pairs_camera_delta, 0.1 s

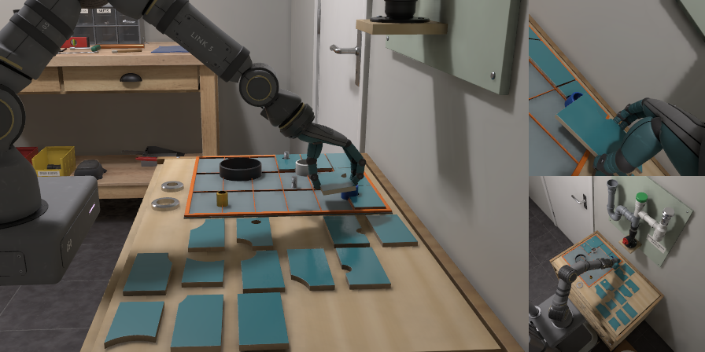R 124 8 1023, 15 95 28, 99 -16 0, 51, tips 13 7 105, 18 71 105, 3 71 105. Base. Camera 406, 0 -95 -31

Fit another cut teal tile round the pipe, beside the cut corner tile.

position x=+5 y=-11 z=+38 rotation rx=-0.1 ry=+0.0 rz=-1.6 grip=-15 thumb thumb_x=+1 thumb_y=+18 thumb_z=-2 index index_x=+0 index_y=-9 index_z=-1 middle middle_x=+0 middle_y=-6 middle_z=-1
